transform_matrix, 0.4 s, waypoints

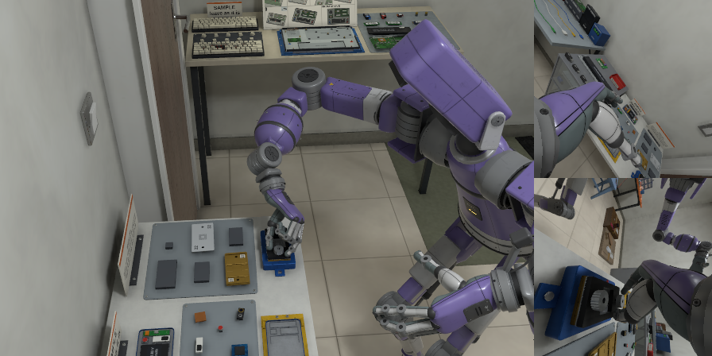R 507 -175 47, 60 36 -71, -48 88 4, 20, tips 14 23 125, 15 72 125, 7 43 71, -10 40 64. L 547 233 342, 18 -93 -31, -91 -28 31, 96, tips 15 12 123, 21 -106 124, 4 -106 125, -13 -107 122. Base. Camera 1032 613 1029, -41 -66 -63, -84 53 -1
right matrix: -0.641 -0.476 0.602 0.507 -0.313 0.878 0.361 -0.175 -0.701 0.043 -0.712 0.047; gripper: 0.020; thumb: 0.014 0.023 0.125; index: 0.015 0.072 0.125; middle: 0.007 0.043 0.071; ring: -0.010 0.040 0.064
left matrix: 0.374 -0.909 0.183 0.547 -0.226 -0.281 -0.933 0.233 0.899 0.308 -0.310 0.342; gripper: 0.096; thumb: 0.015 0.012 0.123; index: 0.021 -0.106 0.124; middle: 0.004 -0.106 0.125; ring: -0.013 -0.107 0.122
base: 0.000 0.000 0.000

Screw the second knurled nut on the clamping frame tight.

right matrix: -0.592 -0.584 0.555 0.507 -0.385 0.811 0.441 -0.174 -0.708 0.048 -0.705 0.048; gripper: 0.019; thumb: 0.015 0.023 0.125; index: 0.015 0.070 0.125; middle: 0.007 0.044 0.074; ring: -0.010 0.040 0.065
